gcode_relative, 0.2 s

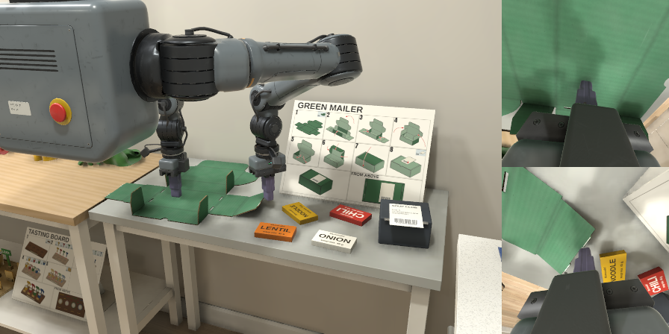R 451 -236 45, 0 -2 -100, 74 -68 1, 0. L 438 66 15, 0 0 -100, -100 -4 0, 0. Base. Camera -689 -658 616, 86 36 -37, 37 -93 -3

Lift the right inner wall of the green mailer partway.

T1 G91 G1 X-0.5 Y11.2 Z16.4
